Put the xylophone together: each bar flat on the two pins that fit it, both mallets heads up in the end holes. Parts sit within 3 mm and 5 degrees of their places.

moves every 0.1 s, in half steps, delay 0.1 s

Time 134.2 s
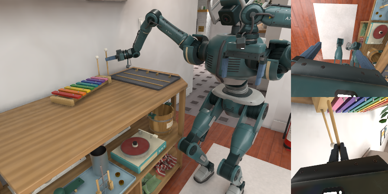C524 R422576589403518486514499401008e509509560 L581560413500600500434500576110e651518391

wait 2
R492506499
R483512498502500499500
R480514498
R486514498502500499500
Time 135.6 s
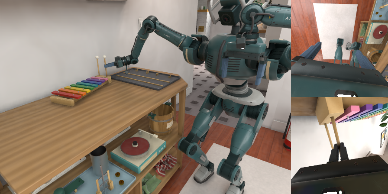C524 R419588588403519486514500401008e504517563 L581560413500600500434500576110e651518391

hold
hold
R500502500502502499500
hold
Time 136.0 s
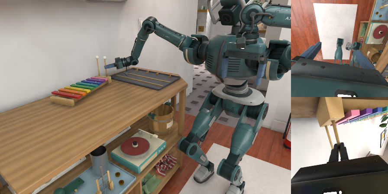C524 R419590588403518486514501401008e503519564 L581560413500600500434500576110e651518391

R500502500500500500500
hold
hold
R500502500500500500517
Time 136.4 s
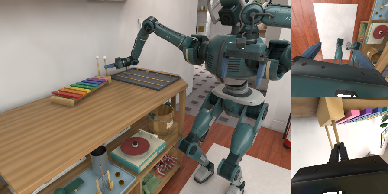C524 R419590588403518487514501401008e503519564 L581560413500600500434500576110e651518391

hold
hold
hold
R503498500
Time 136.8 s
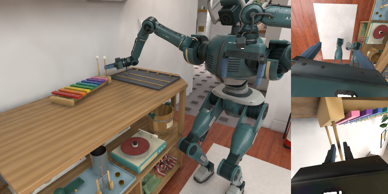C524 R419590588403518487514501401025e503519564 L581560413500600500434500576110e651518391

R518486503
R537472504
R558458502
R571450499500500500519
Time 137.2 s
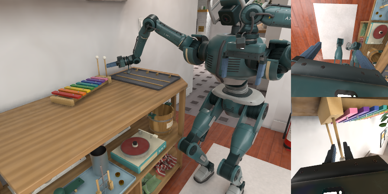C524 R424586588403518487513501401025e505516563 L581560413500600500434500576110e651518391

R578446486
R581442470500500500537
R584442461
R580444459500498500527
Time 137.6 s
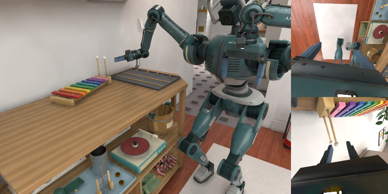C524 R441575585403519488513501401048e512504556 L581560413501600500434500576110e651518391

R565456466
R545470476
R523486487
hold
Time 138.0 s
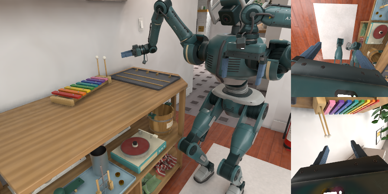C524 R454566579403519487513501401070e522494548 L581560413500600500434500576110e651518391

hold
R498500501
hold
hold
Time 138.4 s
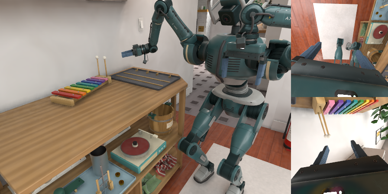C524 R454566578403518487514501401070e523493548 L581560413500600500435500576110e651518391

hold
hold
hold
hold
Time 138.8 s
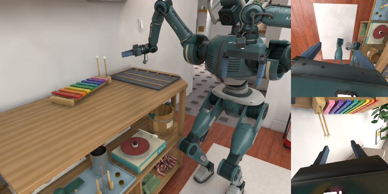C524 R454566578403518487514501401070e523493548 L581560413500600500434500576110e651518391

hold
